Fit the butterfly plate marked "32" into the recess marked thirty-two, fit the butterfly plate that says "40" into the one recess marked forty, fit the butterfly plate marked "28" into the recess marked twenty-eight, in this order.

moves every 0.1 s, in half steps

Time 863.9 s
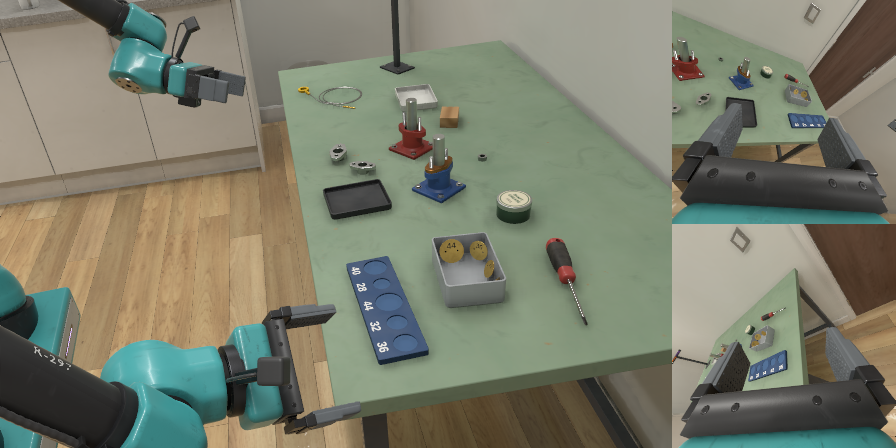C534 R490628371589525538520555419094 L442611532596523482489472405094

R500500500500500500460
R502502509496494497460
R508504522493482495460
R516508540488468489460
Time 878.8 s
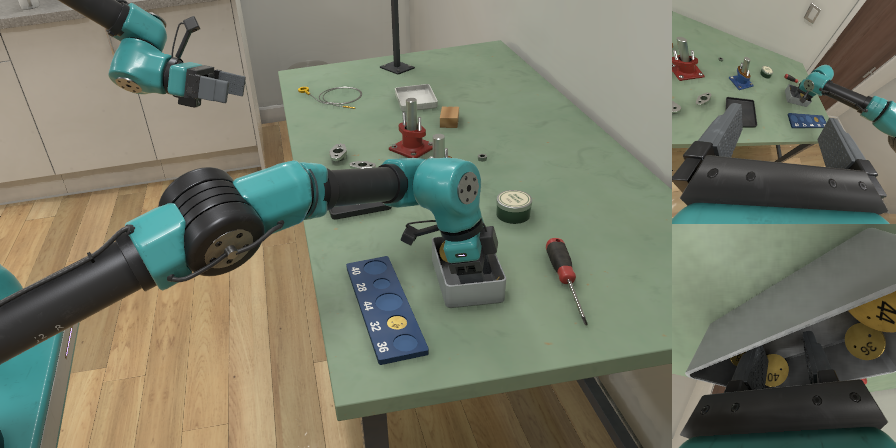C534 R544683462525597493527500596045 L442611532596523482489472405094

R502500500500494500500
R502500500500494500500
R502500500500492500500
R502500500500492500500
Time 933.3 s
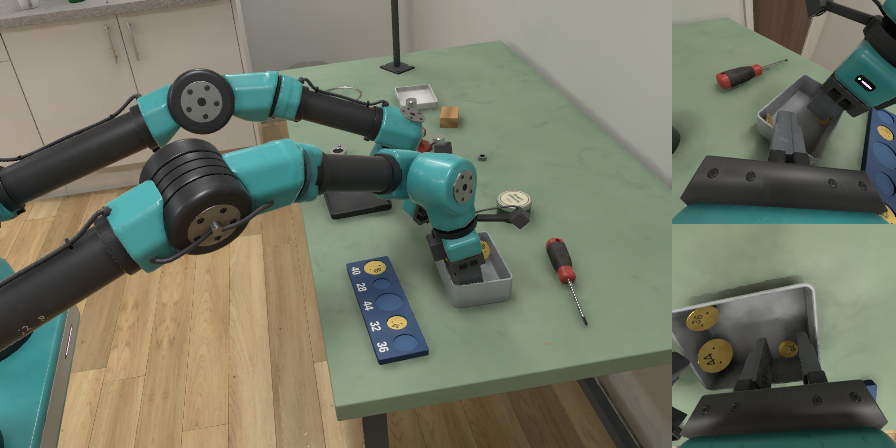C534 R539678459521598501511499401032 L542665485562531428424501435000

R498522498 L498516498
R498520500
R498516500 L498518500
R500510500
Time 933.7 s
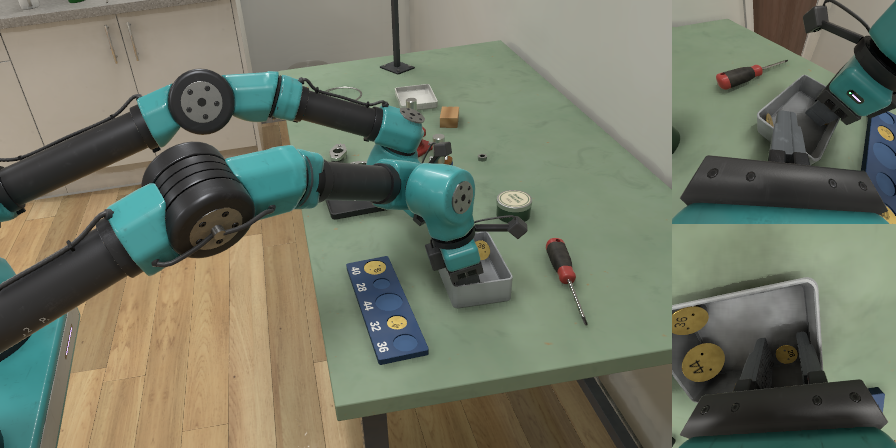C534 R539682458521598501511499401032 L542665485562530428424502435000

R502508500
R502506500
R500506500
R500506500
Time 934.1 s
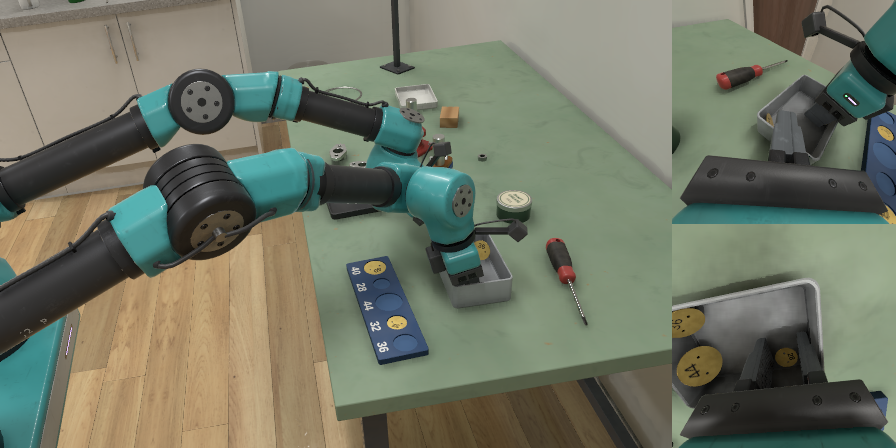C534 R539683458521598501511499401032 L542665485562530427424501435000

R500508500
R500510500
R500512500
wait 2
R500514500
R498514502500500500496
hold
R500514500500500500496
R500514500
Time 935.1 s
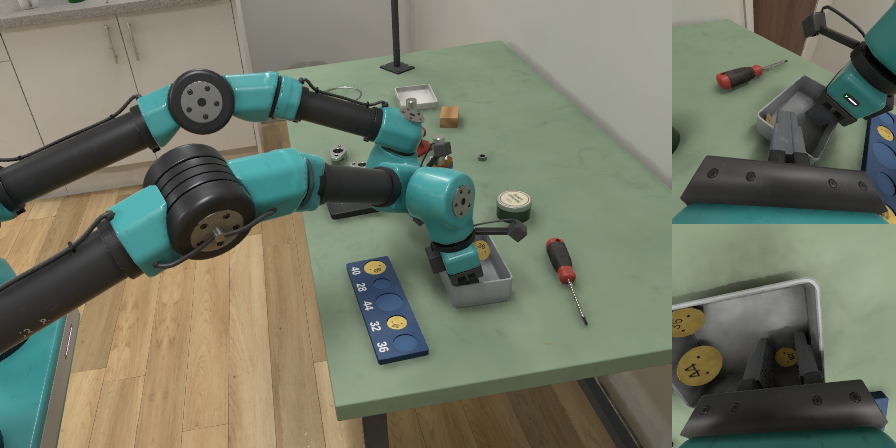C534 R539683458521598502511499401027 L542665485562530427424501435000

R500514500498500500496
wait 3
R500512500500500500508
R500508500
R500504500
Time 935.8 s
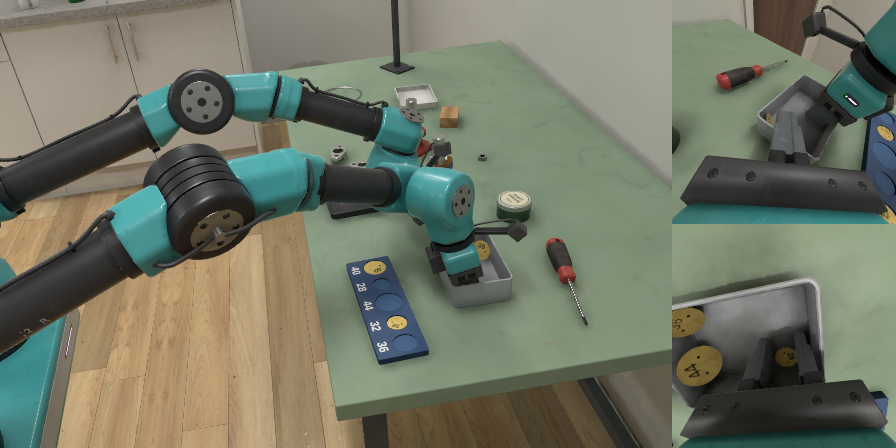C534 R539683458521598501511499401027 L542665485562530427424501435000

R500500502
R502496502
R504488501
R506470501500500500497
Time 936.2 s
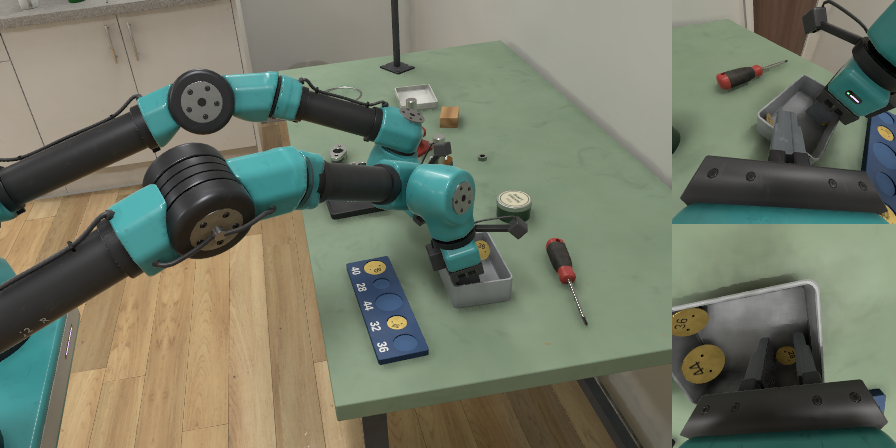C534 R539681459521598501511499401024 L542665485562530427424501435000

R506454501
R506450501
R504468499
hold
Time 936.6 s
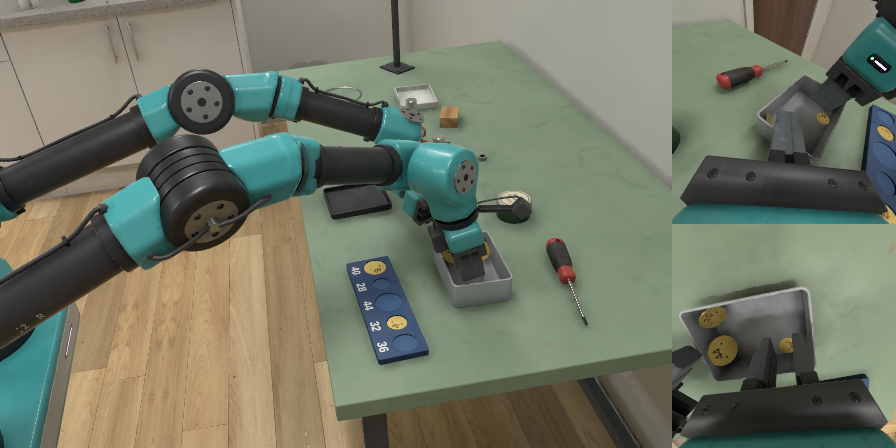C534 R540673459521598501511499401022 L542665485562530427424501435000

hold
R500500500 L500500500500500500500
hold
hold
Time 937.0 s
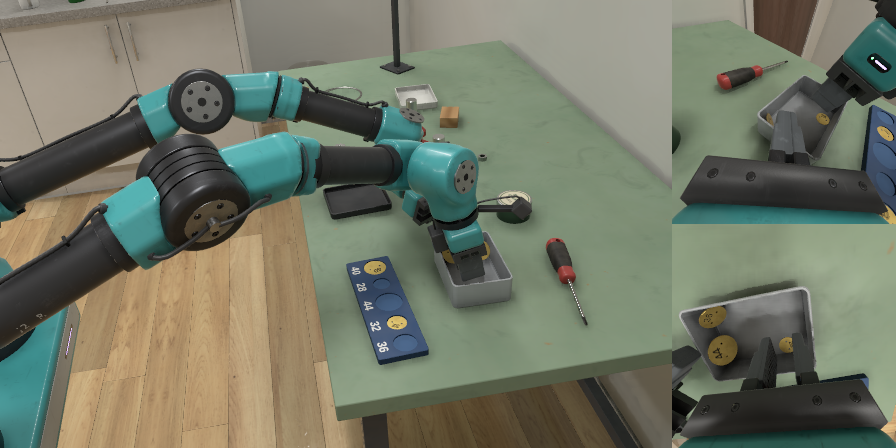C534 R540673459521598501511499401022 L542665485562529427424501435000

hold
hold
R500508502500500500510 L500504500
R500516502
R498524500 L500508500
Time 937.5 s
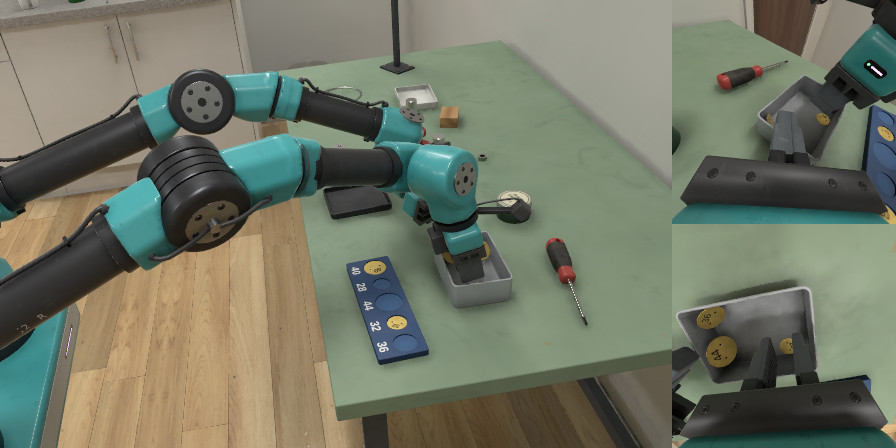C534 R540675459521598501511499401022 L543665485562530427424501435000

R498526498 L498510500
R496530497 L498514498
R498528500 L498516498
R498522500 L498518498
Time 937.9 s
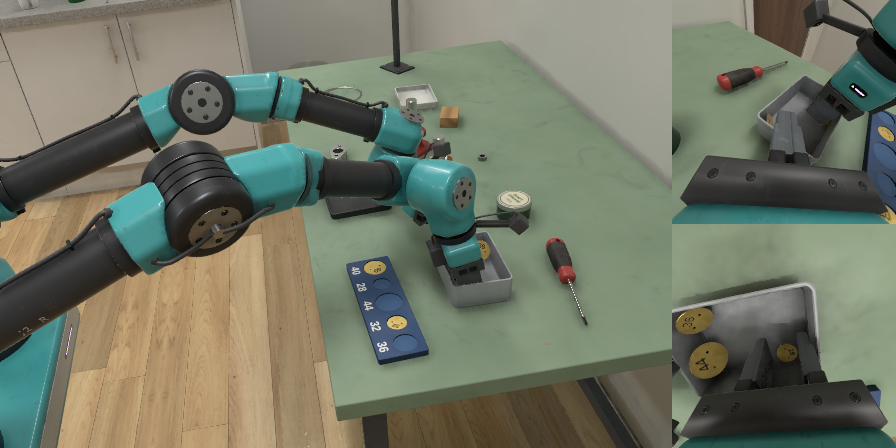C534 R539680459521598501511499401032 L543665485562529427424502435000

R498516500
R500512500 L498520498
R502508500
R502506500
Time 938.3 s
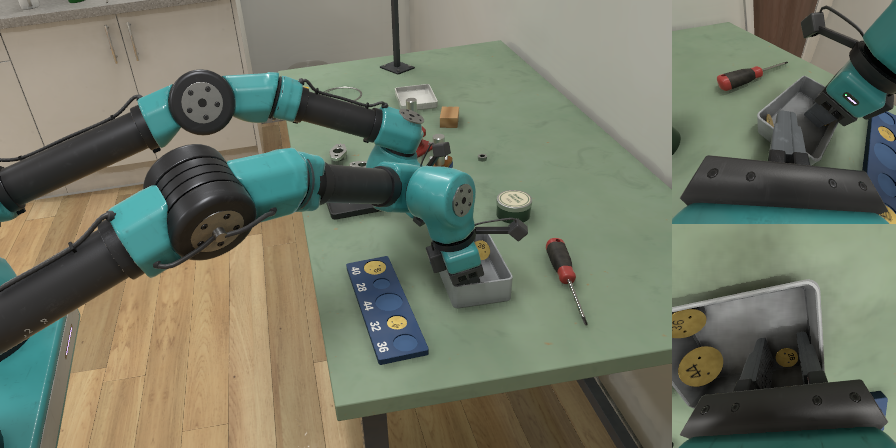C534 R539683458521598501511499401032 L543665485562528427424502435000

R500506500
R500508500
R500510500
R500514500
R500516500
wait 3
R498516502500500500496
hold
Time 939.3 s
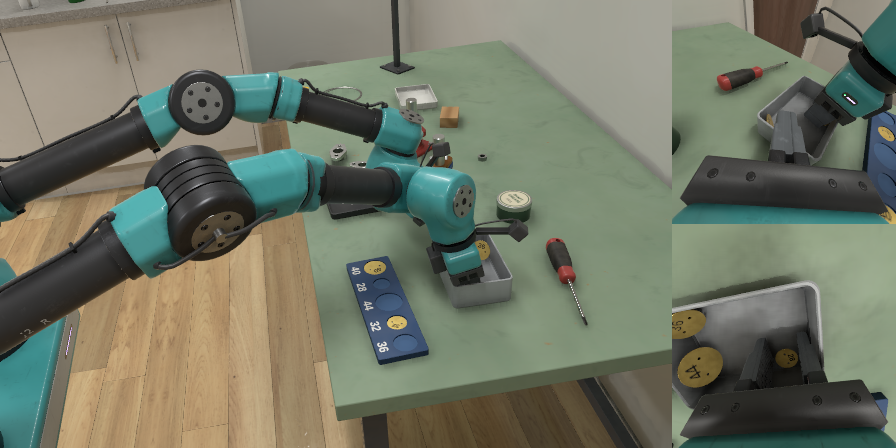C534 R539683458521598502511499401030 L542665485562528427424502435000

R498518502500500502496
hold
R500516500500500500496
hold
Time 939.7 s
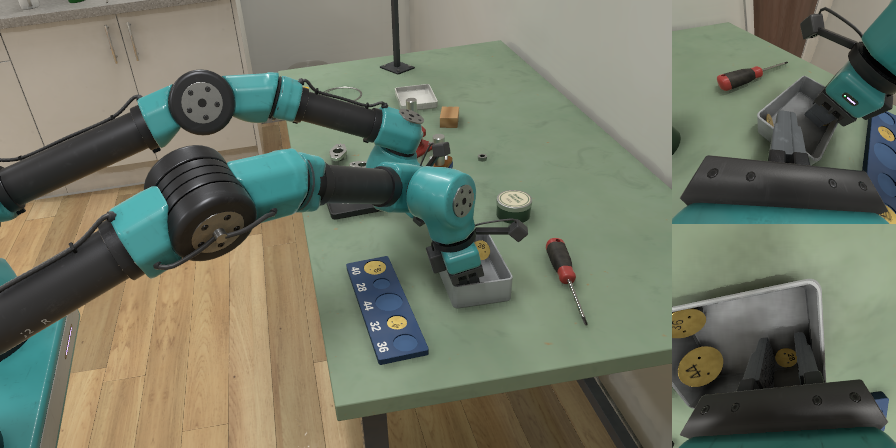C534 R539683459521598502511499401027 L542665485563528427424502435000

hold
hold
R500516500499500504508
R500518500499500506500
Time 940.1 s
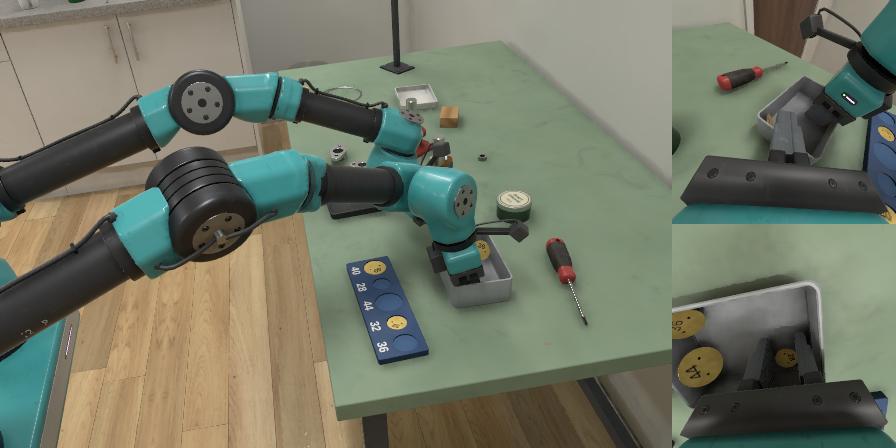C534 R539683459519598501511499401027 L542665485563528427424502435000

R500518500498500508500
R500518500498500510500
R500516500498500512500
R500516500498500512500
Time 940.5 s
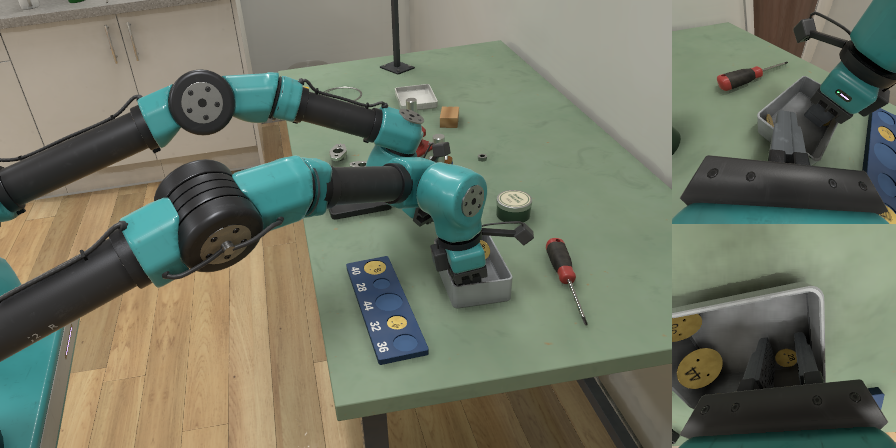C534 R539683458511599500511499401027 L542665485563528427424502435000

R502514500498500510500
R502512500499500506500
hold
R500512500
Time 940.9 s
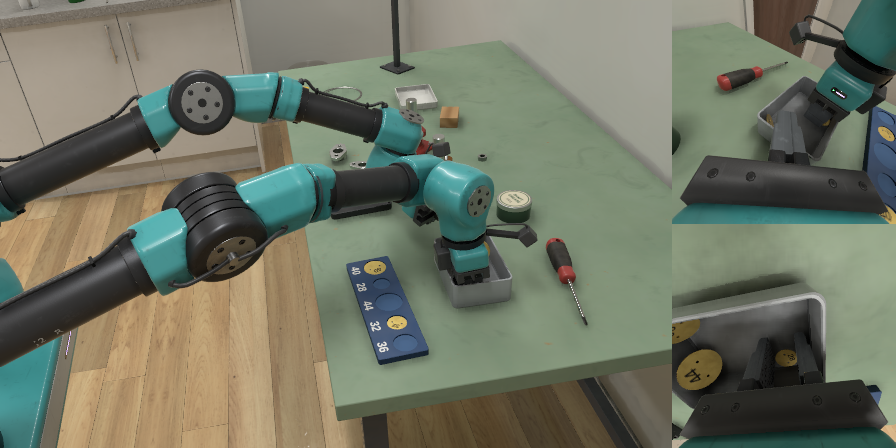C534 R539684458507600500511499401027 L542665485563528427424502435000

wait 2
R500510500
R500508500
R502504500
R502496500
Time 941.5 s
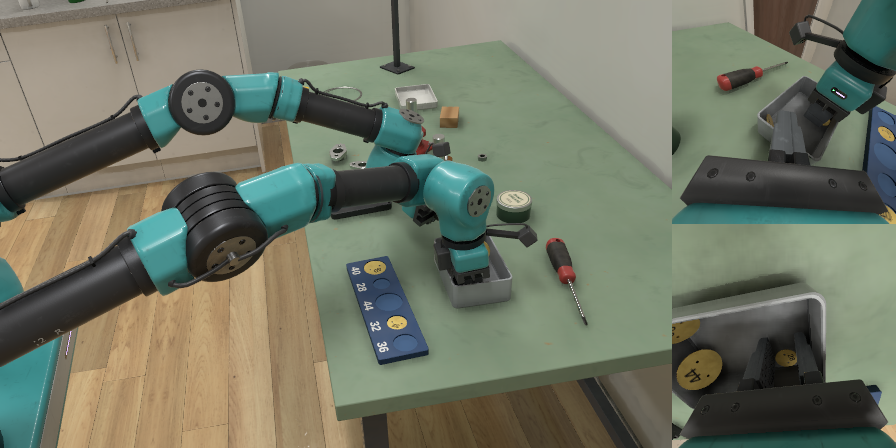C534 R539684458507600500511499401027 L542665485563528427424502435000

R502478500
R502458500
R504442501
R507442497500500502500
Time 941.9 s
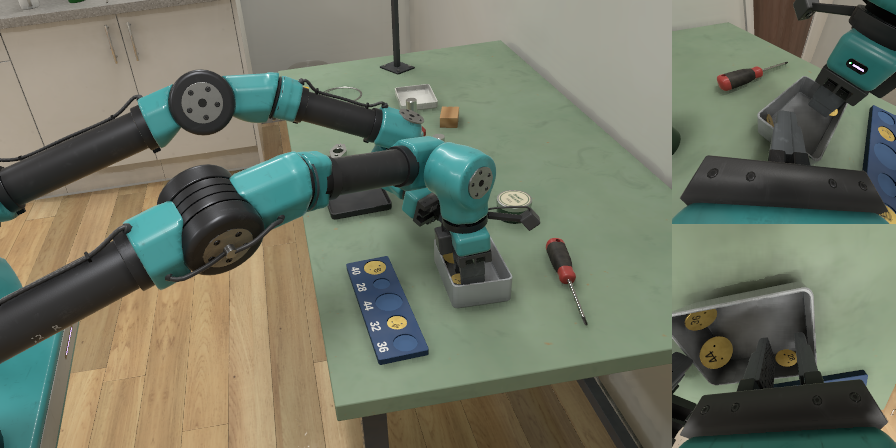C534 R540674459508600500511499401027 L542665485562528427424502435000

R507460487
R509484475
R509498465
R507508465
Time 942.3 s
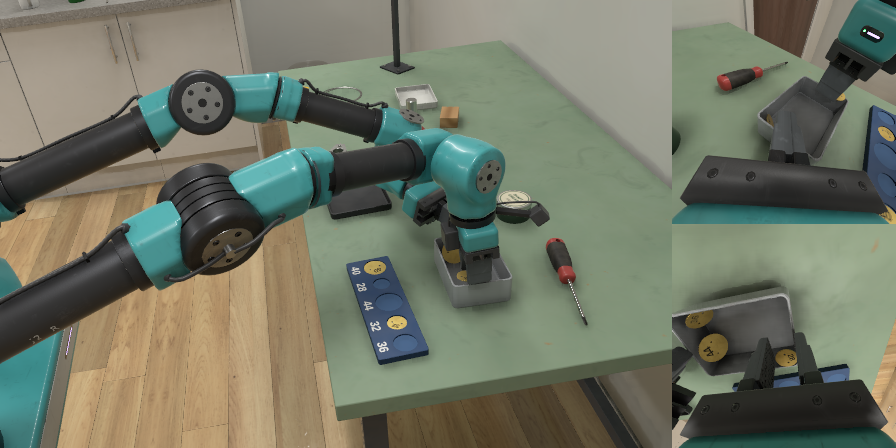C534 R541671453507600500511499401027 L542665485562528427424502435000

R505510476
R502516490
R500512498
R500508498
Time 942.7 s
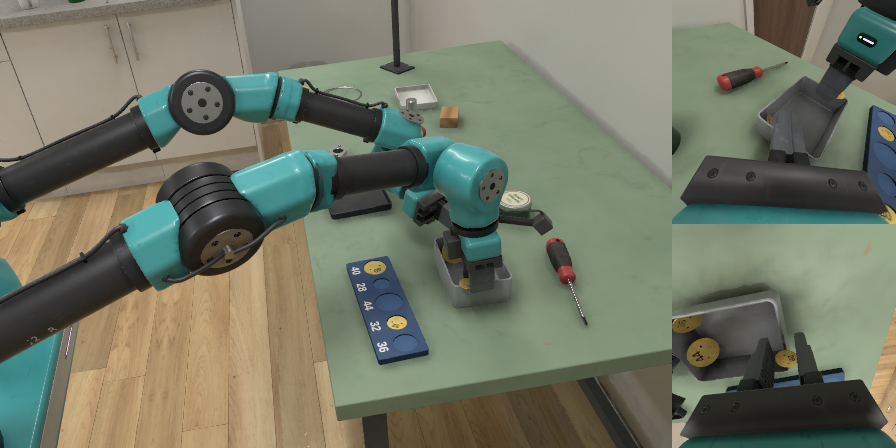C534 R542673451507600500511499401027 L542665485563528427424502435000

hold
R502506500500500500508
R502506500
hold
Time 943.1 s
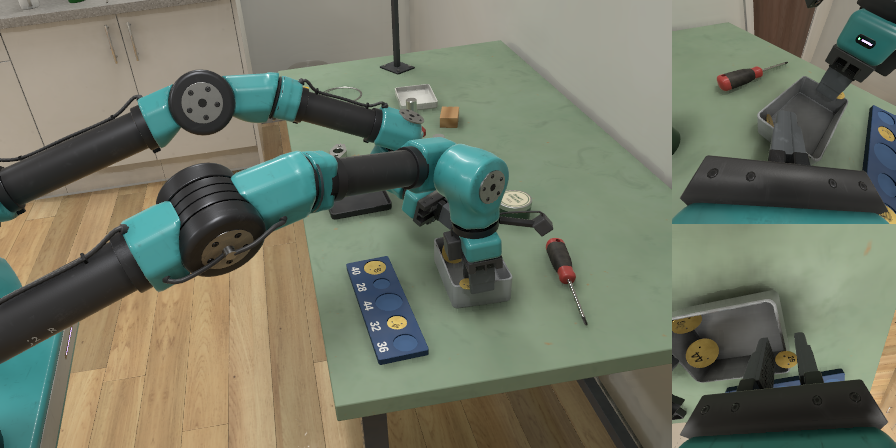C534 R542673451507600500511499401027 L542665485562528427424502435000

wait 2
R500496500
R500484500498500498500
R493470503495504495500
R485466505489510492500
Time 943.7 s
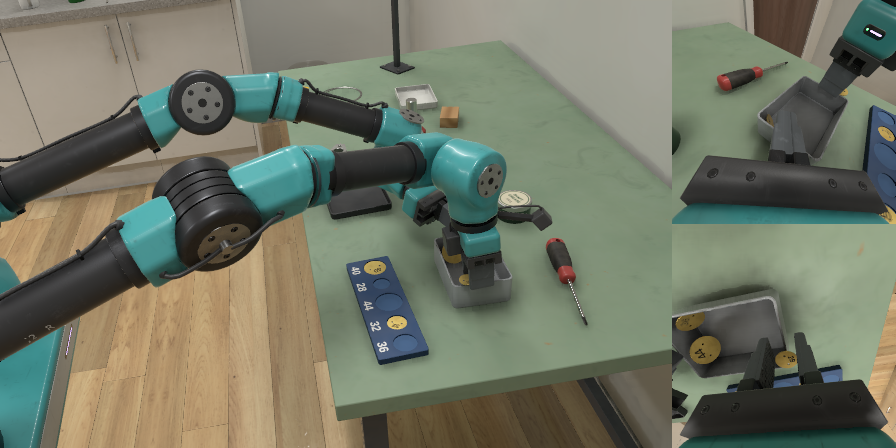C534 R541670451509600498510497401027 L543665485562528427424502435000

R474476509481516482500
R465490511476520475500
R456496516480518469500
R452498517485512464500
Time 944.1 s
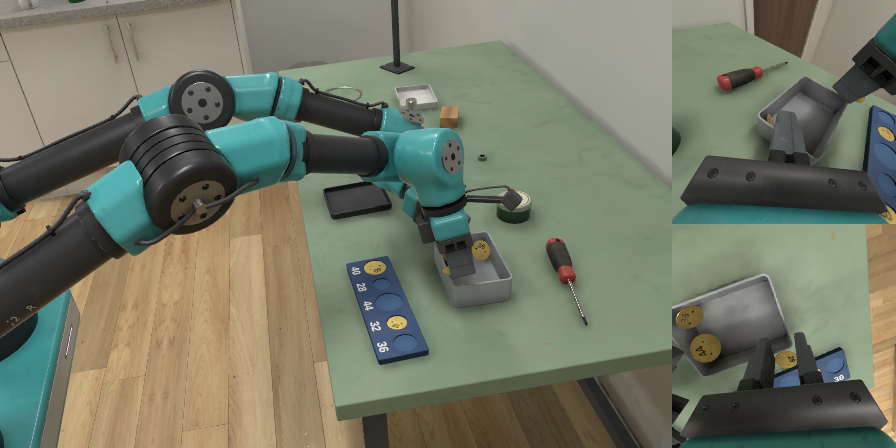C534 R534666453524595482496482402027 L543665485562528427424502435000

R447498520487508461500
R440500527498500461500
R434500532507492463500
R430502533516484471500
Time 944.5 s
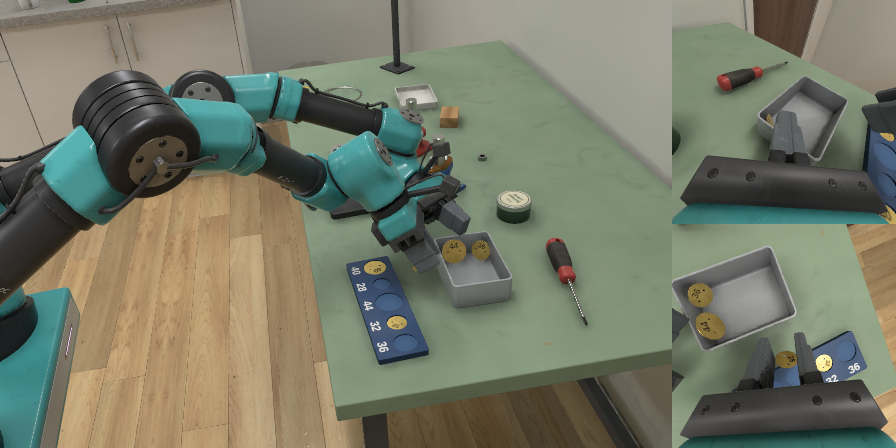C534 R521665458551584480490483402027 L543665485562528427424502435000

R427508536524476480500
R437522530524478493500
R449538522518484502500
R468540516510492502500
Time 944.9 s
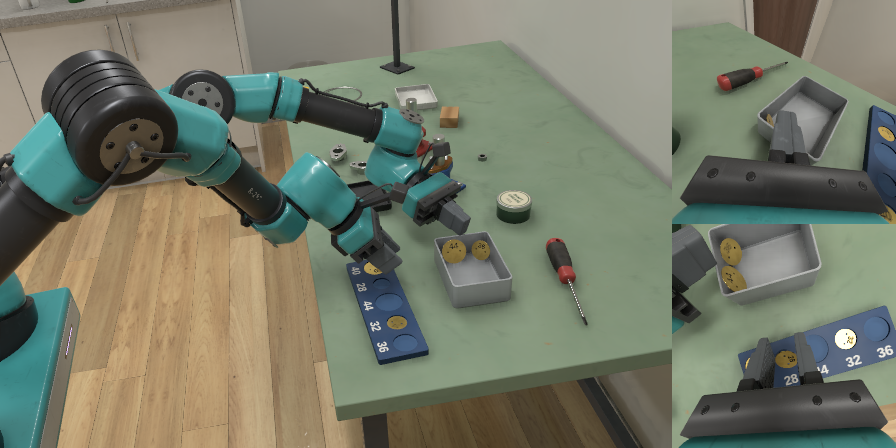C534 R507670465559581501504498400027 L542665485562528427424502435000

R484532509504496501500
R495520503
R500508500
hold
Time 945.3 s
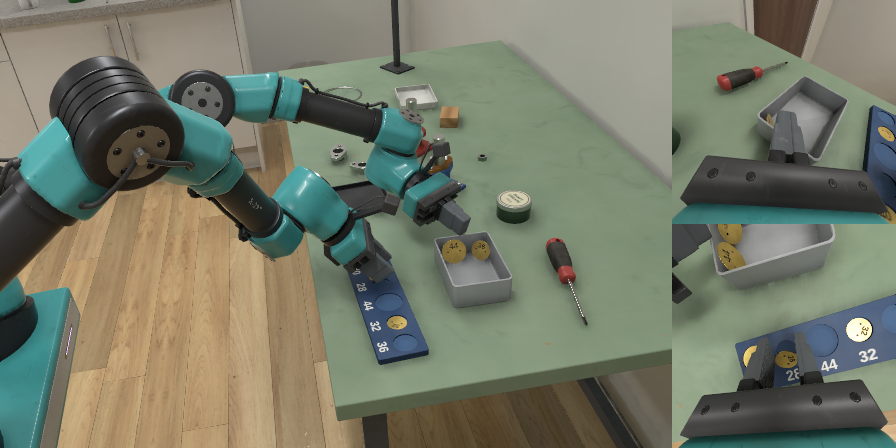C534 R504674466559581503505500400027 L543665485563528427424502435000

hold
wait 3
R506510501
R512518500
R510520500
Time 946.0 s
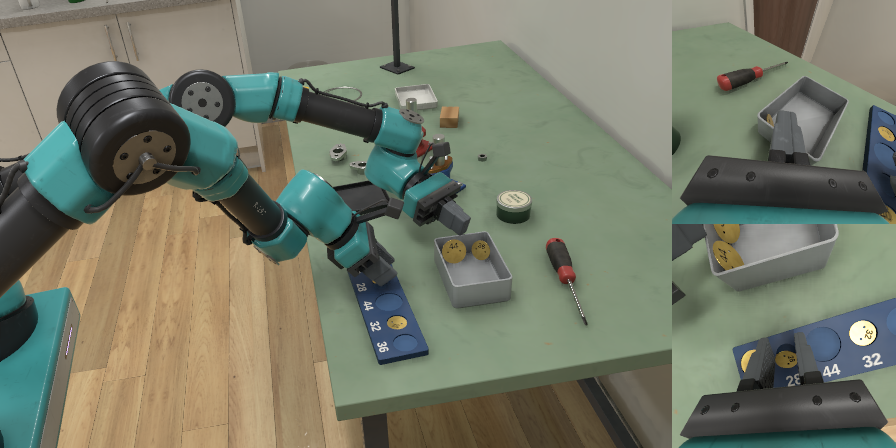C534 R506676466559581503505500400027 L542665485563528427424502435000

R506516501
R502512502
R500510500
hold
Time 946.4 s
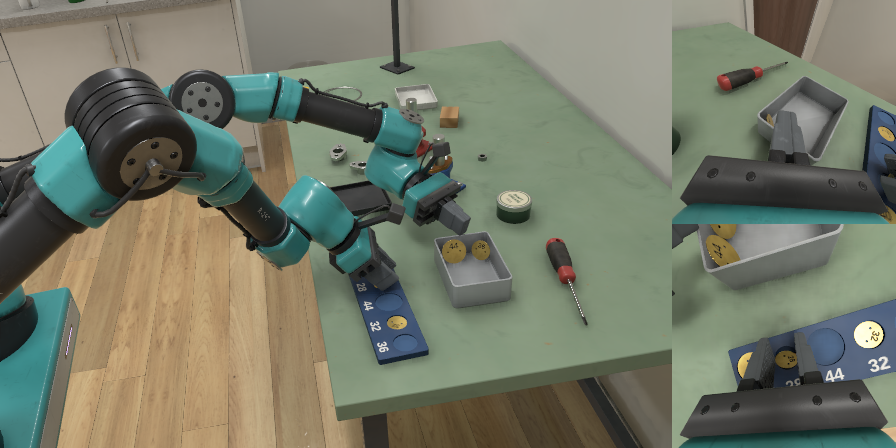C534 R506679466559581503505500400027 L543665485563528427424502435000

hold
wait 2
R500502500
hold
R500502500500500500510
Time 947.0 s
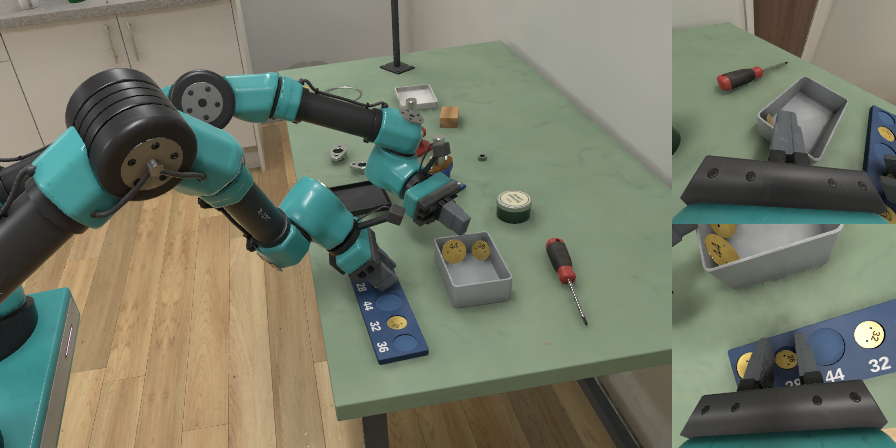C534 R506679466559581503505500400027 L542665485563528427424502435000

R502502500500500500507
hold
hold
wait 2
R500492500 L498516500
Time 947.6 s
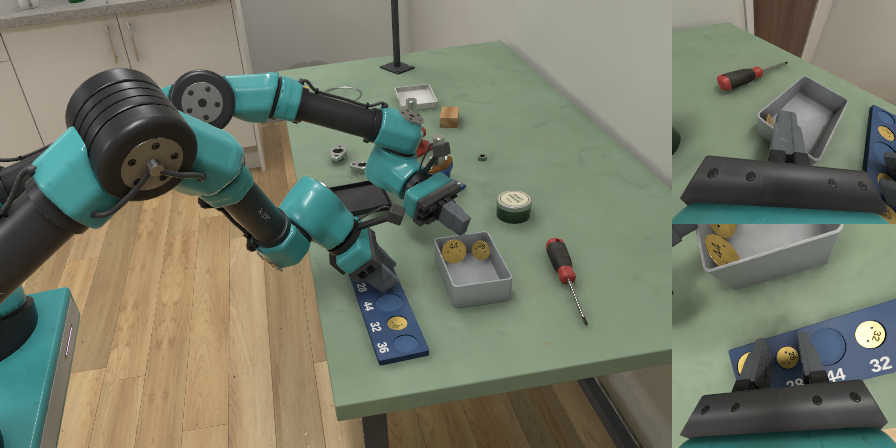C534 R506679466559581503505500400034 L542665485562528427424502435000

R500480500 L500512500
R500460500 L500510498
R499444496500500500540 L500506498
R493430474500500500540 L498502498
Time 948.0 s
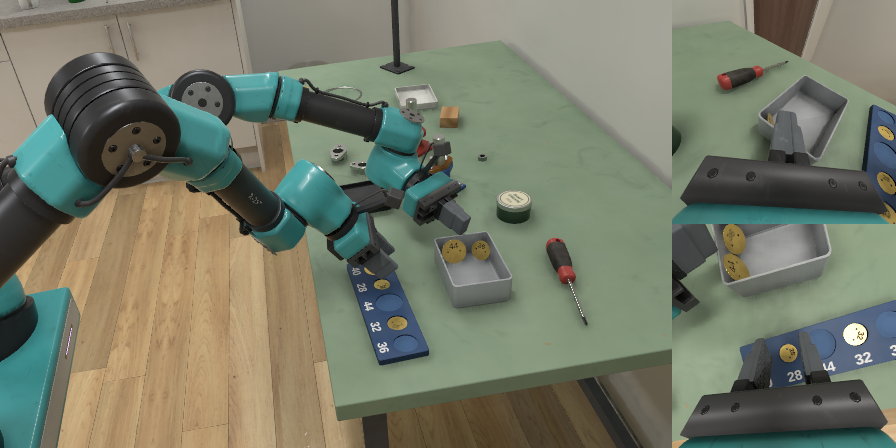C534 R506669465559581503505500400040 L543665485562529427424502435000

R484430448500500502540 L500498498
R476436426500500502540 L500494498
R473444413500500500540 L500488500
R474446405 L497474504
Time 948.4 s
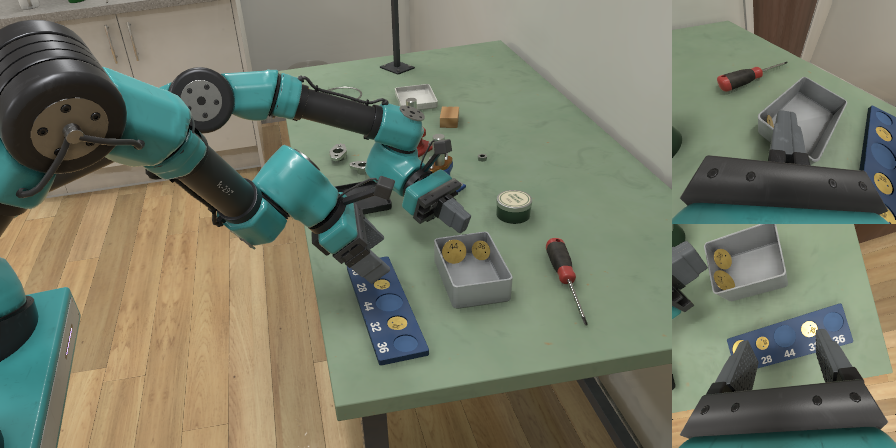C534 R501656448559581503506500400076 L543663485562530427424501435000

R472448407 L490458508500500500540
R474454415 L472438519500500500540
R478462428 L449426529500500500540
R486472450 L425428538500500500540
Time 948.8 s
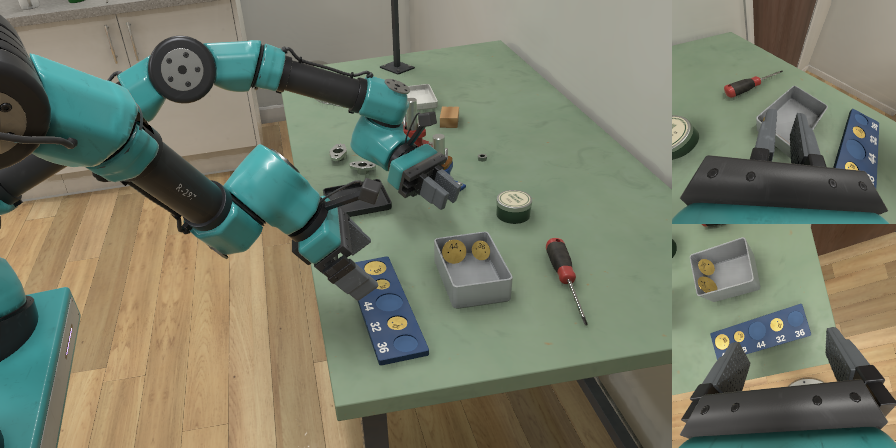C534 R496646431559581504506500400094 L534650490562530428424502435025

R491480465 L404432542500500500540
L397436545500502500540
R499498496 L398438543500502500540
L404440542500502502540
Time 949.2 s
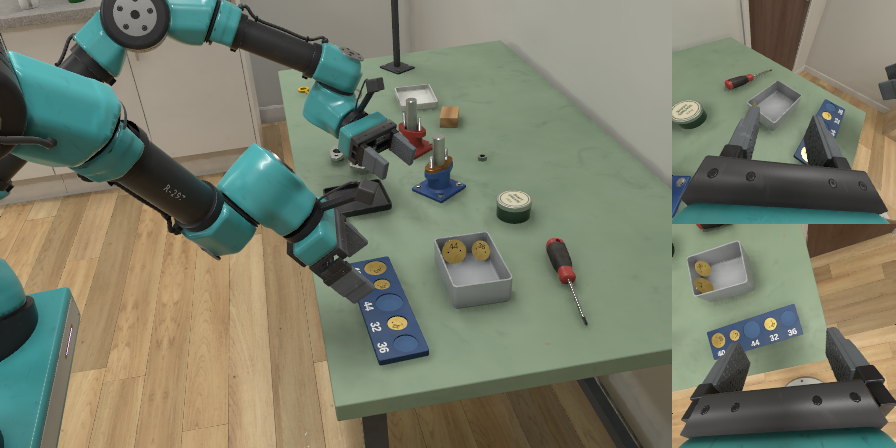C534 R495644428559581503506500400094 L512636499562530428424502435061

L417446536500502502538
L438462526
L458474516500500500500
R500502498 L480490508
